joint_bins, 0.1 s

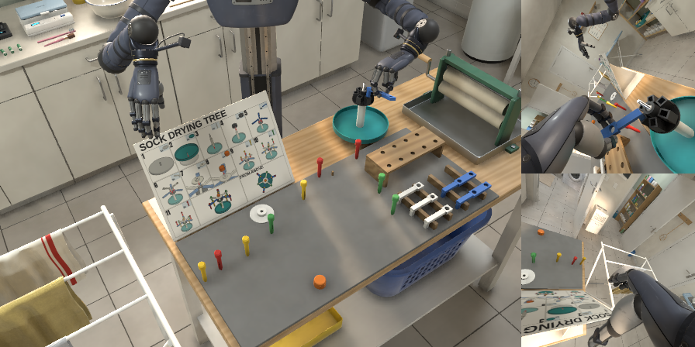R joints 40 38 -24 116 36 -100 35, 546 -240 1194, 0 0 -100, 100 0 0, 96, tips 15 -12 123, 21 106 124, 4 106 125, -13 107 122, -28 104 102. L joints -44 34 46 118 105 -75 -91, 286 390 1064, 37 -16 -92, -35 89 -29, 16, tips 15 -31 124, 24 -61 125, 6 -62 125, -10 -42 56, -22 -41 51. Torso joints 895. Base. Camera 1545 81 1984, -71 -5 -71, -1 100 -5

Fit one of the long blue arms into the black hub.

128 128 128 128 128 128 128 255 128 128 128 128 128 128 128 128 128 128 128 128 128 128 128 128 130 127 129 126 129 131 2 128 128 128 128 128 128 128 128 128 128 128 128 128 128 128 128 128 128 128
